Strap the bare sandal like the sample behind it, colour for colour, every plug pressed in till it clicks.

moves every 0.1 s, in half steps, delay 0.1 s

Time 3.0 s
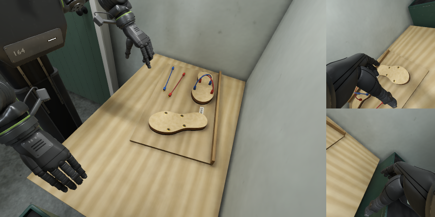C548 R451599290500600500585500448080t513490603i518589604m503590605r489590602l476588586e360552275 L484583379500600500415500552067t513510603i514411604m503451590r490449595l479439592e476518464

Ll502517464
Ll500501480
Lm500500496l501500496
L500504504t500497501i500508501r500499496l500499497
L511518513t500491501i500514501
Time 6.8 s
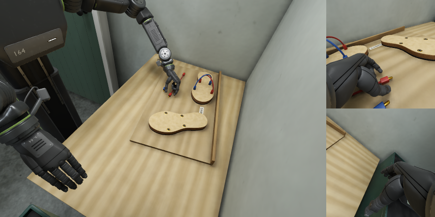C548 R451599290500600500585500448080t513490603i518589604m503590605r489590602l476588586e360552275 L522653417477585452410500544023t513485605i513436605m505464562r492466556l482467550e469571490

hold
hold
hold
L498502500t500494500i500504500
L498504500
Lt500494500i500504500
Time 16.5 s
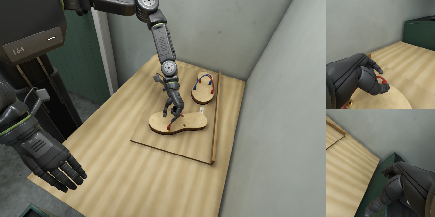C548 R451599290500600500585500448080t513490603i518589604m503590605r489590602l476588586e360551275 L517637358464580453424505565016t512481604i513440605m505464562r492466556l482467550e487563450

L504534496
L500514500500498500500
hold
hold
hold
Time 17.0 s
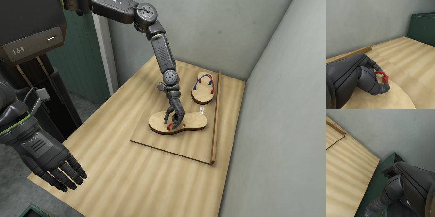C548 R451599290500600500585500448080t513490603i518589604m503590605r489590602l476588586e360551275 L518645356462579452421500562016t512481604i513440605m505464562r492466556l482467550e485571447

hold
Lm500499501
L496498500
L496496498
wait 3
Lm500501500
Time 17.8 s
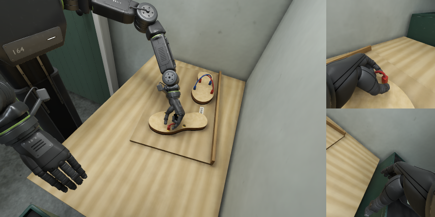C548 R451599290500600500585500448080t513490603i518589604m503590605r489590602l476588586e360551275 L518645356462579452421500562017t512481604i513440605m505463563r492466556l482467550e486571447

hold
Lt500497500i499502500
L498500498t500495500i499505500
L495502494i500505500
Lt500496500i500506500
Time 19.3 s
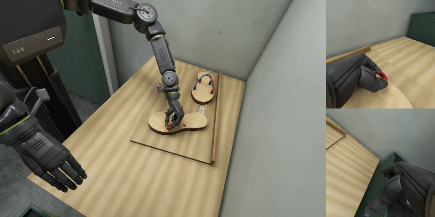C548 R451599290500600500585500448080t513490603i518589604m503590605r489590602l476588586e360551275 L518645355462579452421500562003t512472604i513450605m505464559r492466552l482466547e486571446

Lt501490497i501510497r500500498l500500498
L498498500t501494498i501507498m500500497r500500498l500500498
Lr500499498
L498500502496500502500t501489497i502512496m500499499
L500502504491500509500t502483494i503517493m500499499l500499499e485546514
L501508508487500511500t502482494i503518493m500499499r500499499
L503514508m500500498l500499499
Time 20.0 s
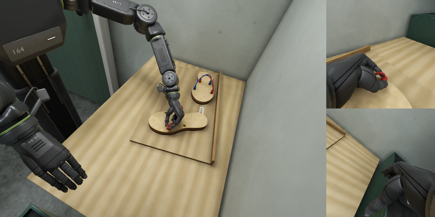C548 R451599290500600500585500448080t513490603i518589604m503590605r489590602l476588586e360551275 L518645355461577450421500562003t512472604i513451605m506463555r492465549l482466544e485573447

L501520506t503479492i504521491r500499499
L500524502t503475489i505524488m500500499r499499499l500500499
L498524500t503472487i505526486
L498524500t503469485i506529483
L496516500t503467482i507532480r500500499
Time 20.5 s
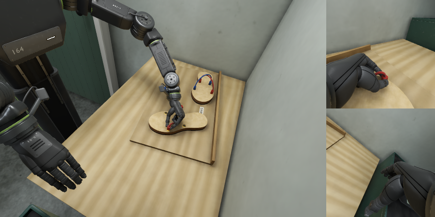C548 R451599290500600500585500448080t513490603i518589604m503590605r489590602l476588586e360551275 L519647355458573447421500562002t515471604i514452605m506462553r491464548l482465543e482580448

L494504503t502465481i507533479
L494498501
hold
hold
hold
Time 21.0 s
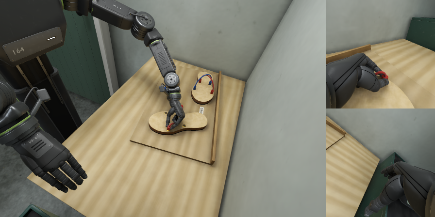C548 R451599290500600500585500448080t513490603i518589604m503590605r489590602l476588586e360551275 L519647355458574447421500562001t516471604i513452605m506462553r491464547l482465543e483580448

hold
Lt503465480i508534478
L494502501
L492504503496502496500
L492506505491502495500
L495514507491500495500
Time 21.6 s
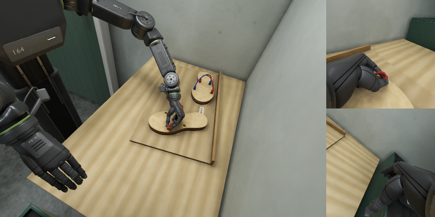C548 R451599290500600500585500448080t513490603i518589604m503590605r489590602l476588586e360551275 L518646356458574447421500562001t515471604i513451605m506462553r491464547l482465543e482580449

L494520505
L496524504
L496528502
L496526500
hold
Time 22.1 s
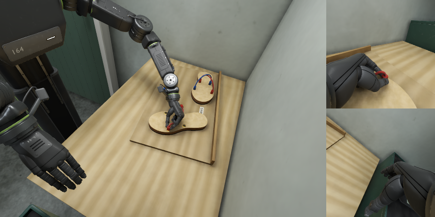C548 R451599290500600500585500448080t513490603i518589604m503590605r489590602l476588586e360551275 L518648356460572443421505562001t516470604i513451605m506462553r491464547l482465543e480584450

L494508501
L494496501
L494494501
hold
hold
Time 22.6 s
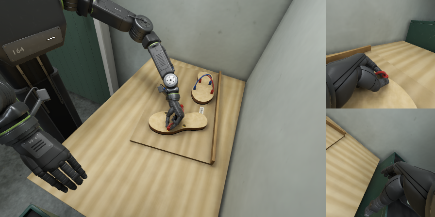C548 R451600290500600500585500448080t513490603i518589604m503590605r489590602l476588586e360551275 L518648356460572444421505561001t517470604i513451605m506462553r491464547l482465543e480584450

hold
L494498501
hold
hold
Lt502470484i507531481r500500501
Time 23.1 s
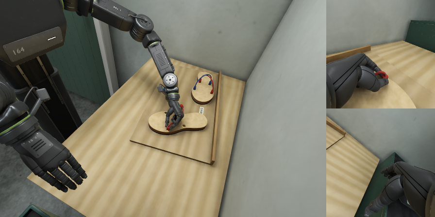C548 R451599290500600500585500448080t513490603i518589604m503590605r489590602l476588586e360551275 L518648356460572444421504562001t516470604i513451605m506462553r491464547l482465543e481583451

L498496500t499486494i503515493m500501504r500502502l501501503
L498494500t497507500i500494499m500502506r500501504l501502506
L500492502t497515501i499486500m500501505r500501507l500501504
L510490517t497516501i499484500m500500503
L517486534t498511500i499489500m499500503r500501504l500500501
L522464556502500498500t500503500i500497500m499500505l500500501
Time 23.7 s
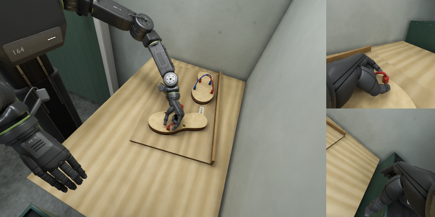C548 R451599290500600500585500448080t513490603i518589604m503590605r489590602l476588586e360551275 L519646357460572444421504562022t512484605i513437605m506464559r491466554l482467548e481583451

L519438572508500495500i500501500m500500503r500500501l500500501
L514410585517498488500l500500501
L507396592528498483500
L505404590542496476500l501500501e518318542
L507422588549492471500e511308505
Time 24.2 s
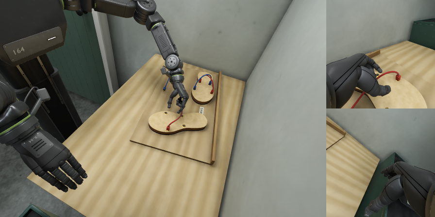C548 R451599290500600500585500448080t513490603i518589604m503590605r489590602l476588586e360551275 L523632373466581452421504562023t513485605i513436605m505464563r491466556l481467549e483568463

L509450575551490469500e504334478
L512472559547490471500
L512492543547490471500
L517514532551490469500e503514494
L521532526557488464500e512538475
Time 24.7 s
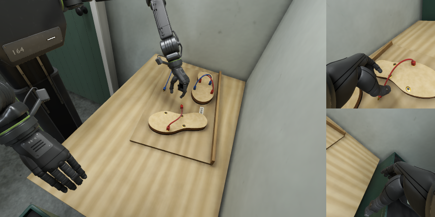C548 R451599290500600500585500448080t513490603i518589604m503590605r489590602l476588586e360551275 L525626386487597481418500557023t513485605i512436605m505464563r492466556l482467550e484541464

L524552518559484464500e518556454
Re502500498 L523568510559482464500e521568430
L522582502557480466500e518580414
L518586496551482471500e513582404
L510576497542486478500e507570409
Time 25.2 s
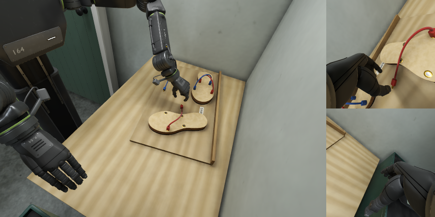C548 R451599290500600500585500448080t513490603i518589604m503590605r489590602l476588586e360551275 L532638390510597522412499547023t513485605i512436605m505464563r492466556l482467550e487551455

L504558498530490483500e502550423
L500536498
hold
hold
hold
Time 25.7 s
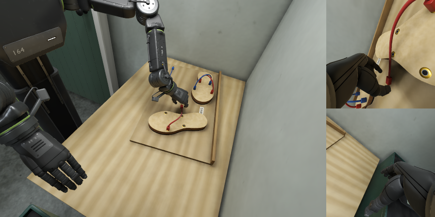C548 R451599290500600500585500448080t513490603i518589604m503590605r489590602l476588586e360551275 L533648390518591538409500541023t513485605i512436605m505464563r492466556l482467550e488561442

hold
hold
L500502502502494500500
L511512505514466497500
L519524508525438493500
L517530506525434493500
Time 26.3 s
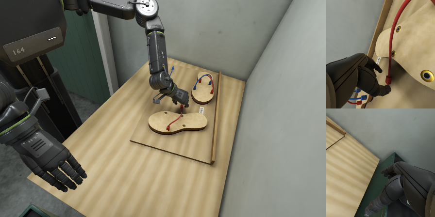C548 R451599290500600500585500448080t513490603i518589604m503590605r489590602l476588586e360551275 L534649391514589543405500532023t513485605i512436605m505464563r492466556l482467550e488562440

L509530505520448496500
L502520504512470497500
L498510504
hold
hold
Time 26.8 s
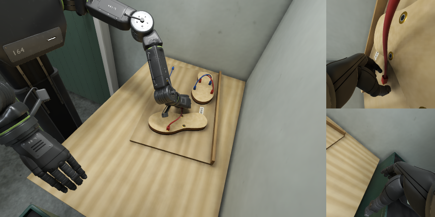C548 R451599290500600500585500448080t513490603i518589604m503590605r489590602l476588586e359551275 L536654392502583556400500504023t513485605i512436605m505464563r492466556l482467550e484571425

hold
L500502500t500497500i500502500
L498504502t500495500i500504500
Lt500495500i500504500
L498500502t500495500i500504500
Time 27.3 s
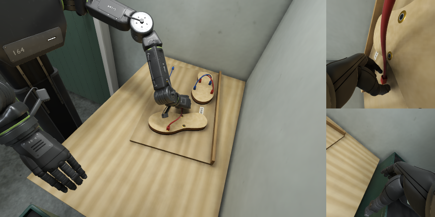C548 R451599290500600500585500448080t513490603i518589604m503590605r489590602l476588586e359551275 L536654392502583556400500504018t513482605i513439605m505464563r492466556l482467550e483572424

Lt500496500i500504500
Lt500496500i500504500
Lt500495500i500504500
Li500504500
Lt500495500i500504500
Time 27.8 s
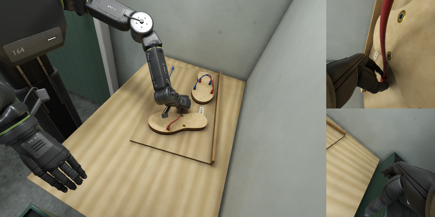C548 R451599290500600500585500448080t513490603i518589604m503590605r489590602l476588586e359551275 L536654392502583556400500504009t513476605i513444605m505464563r492466556l482467550e483572424

Lt499495500i500504500
Lt500495500i501504500
Lt500495500i501504500
Lt500497499i500502499
L498496502498500500500t501492497i501507497m500500498r500500498l500500499
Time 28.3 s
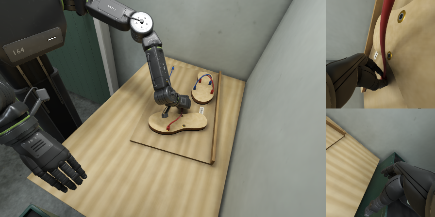C548 R451599290500600500585500448080t513490603i518589604m503590605r489590602l476588586e359551275 L536654392502583556400500504002t513471605i513448606m505464563r492466556l482467550e483572424

L500484500492502503500t502487495i502512496m500500497l500500498
L502470498487506507500i502513496r500500497
L504456496473510515500m500500497l501500498e519458550
L503450492462514522500t501488496m500500497r500500498l501499498e519450568
L505448489450514527500r500500498e516454581
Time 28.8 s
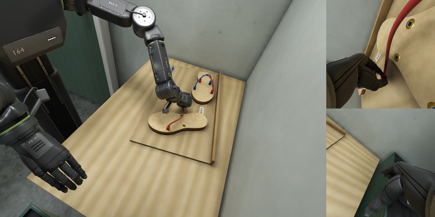C548 R451599290500600500585500448080t513490603i518589604m503590605r489590602l476588586e359551275 L536650391500588548400496508001t513470604i513449605m506464559r492466553l482467547e485568428

L507452485443514530500m500500497r500500498l500500498e510468583
L508456483438514528500e506480578
L508462481436512526500m500500497r500500498l500500498
L508466479434510525500
L506472479432508523500m500499498r500499498
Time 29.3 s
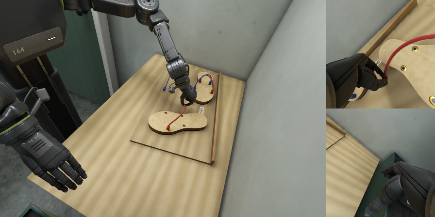C548 R451599290500600500585500448080t513490603i518589604m503590605r489590602l476588586e359551275 L537641386484598511404482522001t513470604i513449605m506464555r492466550l482466544e488561445

L506478481431506517500
L506482481431504513500
L506490481429502509500
L506494479430502505500r500499499l500499499
L506500481432500501500
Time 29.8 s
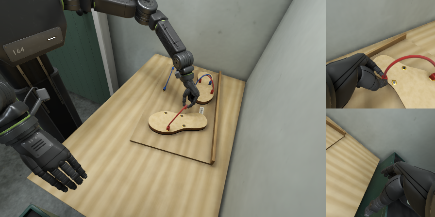C548 R451599290500600500585500448080t513490603i518589604m503590605r489590602l476588586e359551275 L538637380471589465408484536001t513470604i513449605m506463553r492465548l482466544e485566457

L504506483440500498500
L503510490451500497500
L502512496463500496500
L500510498
hold
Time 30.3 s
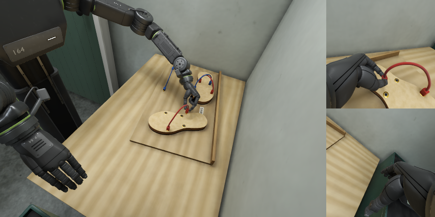C548 R451599290500600500585500448080t513490603i518589604m503590605r489590602l476588586e360551275 L539638376471571436408499540001t513470604i513449605m506463553r492465548l482465543e480580461

L498502500
L498500502498498500500
hold
hold
L488502501506500497500
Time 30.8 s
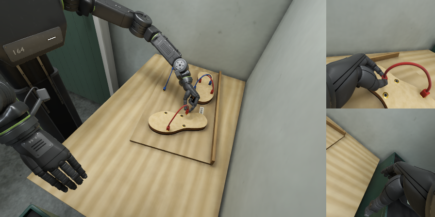C548 R451599290500600500585500448080t513490603i518589604m503590605r489590602l476588586e360551275 L539639376472570434408500539001t513470604i513449605m506463553r492465548l482465543e478583461

L478508504512500495500
L475510507514500495500
L475510507514500495500
L480508506
L484504504508502497500e508478499
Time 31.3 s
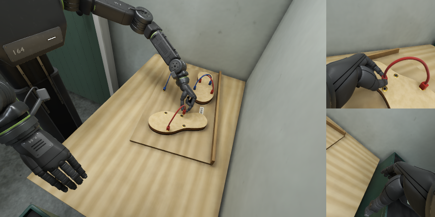C548 R451599290500600500585500448080t513490603i518589604m503590605r489590602l476588586e360551275 L536641377474575439408500539001t513470604i513449605m506463553r492465548l482465543e479580464

L490506503
L494506503
L496510500
L496512500
L498514500
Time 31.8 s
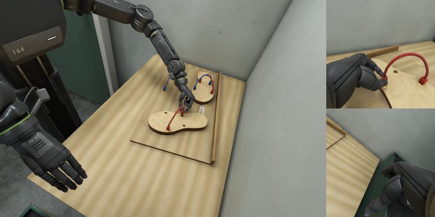C548 R451599290500600500585500448080t513490603i518589604m503590605r489590602l476588586e360551275 L534643377474577441408500540001t513470604i513449605m506463553r492465548l482465543e480577464

L498514500
L498510500
L496508500
hold
hold
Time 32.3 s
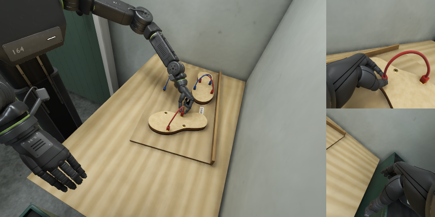C548 R451599290500600500585500448080t513490603i518589604m503590605r489590602l476588586e360551275 L534645377475577441408500540001t513470604i513449605m506463553r492465548l482465543e480579463

hold
L496506498506500497500t501484494i503516494
L496506498510500497500t502474487i505526487l500500501
L496512498t504467481i506533480
L496518500
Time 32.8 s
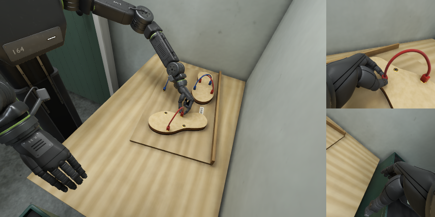C548 R451599290500600500585500448080t513490603i518589604m503590605r489590602l476588586e360551275 L534645377476579443408500540000t514469604i514450605m506463553r492465548l482465543e480578462

L496524502t504467481i507534479l500500499
L498528502502500500500r500499499
L496528500i507534479
hold
L494514499t502467480
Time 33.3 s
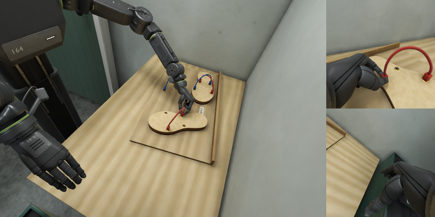C548 R450599290500600500585500448080t513490603i518589604m503590605r489590602l476588586e360551275 L535647377477579444408501540000t516468604i514449605m506463553r492464547l481465543e480579461

L496498498
L494496499
hold
hold
hold
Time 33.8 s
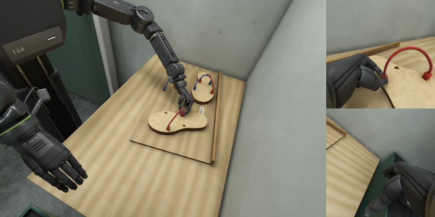C548 R451599290500600500585500448080t513490603i518589604m503590605r489590602l476588586e360551275 L534647377476580444408500540000t515468604i513450605m506463553r492464547l481465542e481578461

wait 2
L496498500t501481492i503518492
L496496500t501500500i500501500
Lt500501500i500499500
L498494502t500501500i500499500
L504490520t500501500i500499500
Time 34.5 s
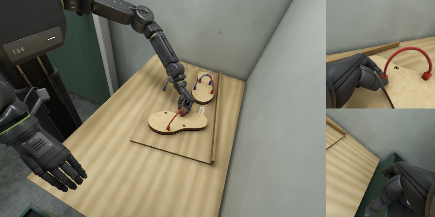C548 R451599290500600500585500448080t513490603i518589604m503590605r489590602l476588586e360551275 L534647377476580444408500540003t515470604i513448605m506463553r492464547l481465542e481578462

L510486541t500502500i500498500
L505484576502498500500t499511500i500492500m500500502r500501503l500501503
L494482605506496497500t498514500i500489500m500501506
L470488628508492497500t498511500i500492500m500501506r500502506l501502505e473450595
L447494638510490499500i500497500m500500506r500500503l500500503
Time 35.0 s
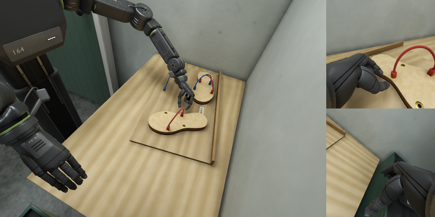C548 R451599290500600500585500448080t513490603i518589604m503590605r489590602l476588586e360551275 L536645387477580445408500539016t514480605i513440605m506463556r492465549l481466545e478576469

L428502642510490501500r499500503l500500503
L417508641510490501500r500500502
L416514631508490503500r500500502
L421516614506490503500m500500501l501500501
L434518589504490504500r500501501
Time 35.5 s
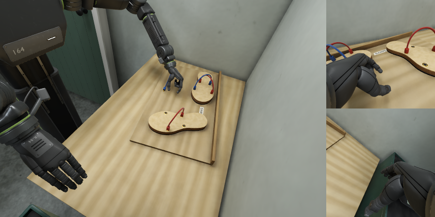C548 R451599290500600500585500448080t513490603i518589604m503590605r489590602l476588586e360551275 L524645416482584450405498532023t513485605i513437605m506463562r492465554l481466549e469565491

L450518563504492504500r500501501
L467512535l500501501
hold
hold
hold
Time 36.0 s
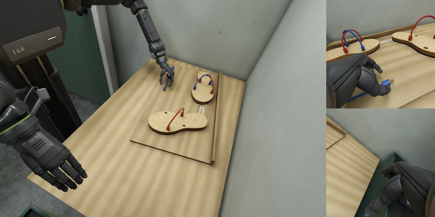C548 R451599290500600500585500448080t513490603i518589604m503590605r489590602l476588586e360551275 L515648430482585451404495527023t513485605i513437605m506463562r492466555l482467550e461562499

hold
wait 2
L498500498
hold
L496502498
hold
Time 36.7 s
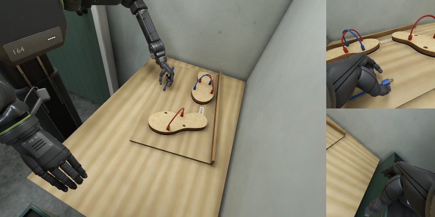C548 R451599290500600500585500448080t513490603i518589604m503590605r489590602l476588586e360551275 L515649430482585451404495527023t513485605i513437605m506463562r492466555l482467550e461562499

hold
hold
hold
L498510498500498500500t500497500i500503500
L498520500500496500500t500495500i500505500
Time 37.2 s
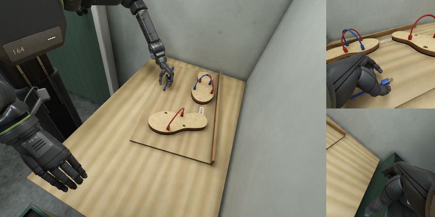C548 R451599290500600500585500448080t513490603i518589604m503590605r489590602l476588586e360551275 L515649429482585451404495527022t513485605i513437605m506463562r492466555l482467550e461562499

L498528500t500495500i500505500
L496528502t500495500i500505500
L496520500500498500500t500496500i500505500
L498512500t500496500i500505500
L498506500t499496500i500505500
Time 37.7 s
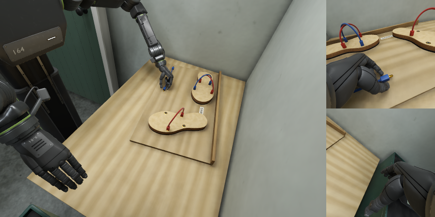C548 R451599290500600500585500448080t513490603i518589604m503590605r489590602l476588586e360551275 L514654429483585451403495525012t513478605i513445605m506463562r492466555l482467550e461566498

Lt499496500i500505500
Lt500495500i501506500
Lt500495500i501506500
Lt500495500
Lt500495498i500506498
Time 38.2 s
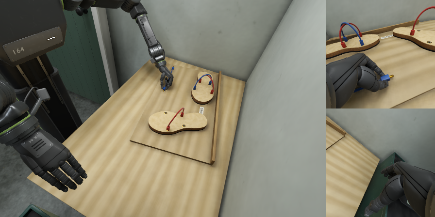C548 R451599290500600500585500448080t513490603i518589604m503590605r489590602l476588586e360551275 L515655430483585451403495525004t513473605i514450606m506463562r492466555l482467550e461567498

Lt501490497i501510496m500500498r500500498l500500498
L498498498502500500500t501486495i502515494m500500497l501500498
L497488494506504495500i503514494r500500497
L497474486511510491500t501487496i502512496m500500497l501499498
L493460471520520482500t501492498i501508498r500500498
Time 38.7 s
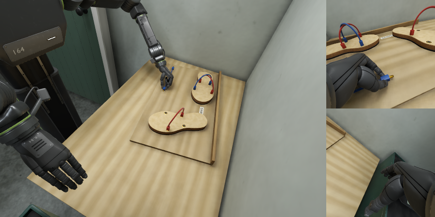C548 R451599290500600500585500448080t513490603i518589604m503590605r489590602l476588586e360551275 L515654429483586452404496526002t512472605i514452605m506463560r492466553l483467548e461567498

L494452456529530473500t501493498i500507498m500500497r500500498l500500498
L492452442539536464500r500500498l500500498
L491454433542540460500m500500498r500499498e520506480
L491458425544542457500l500499499
L490462421544542455500
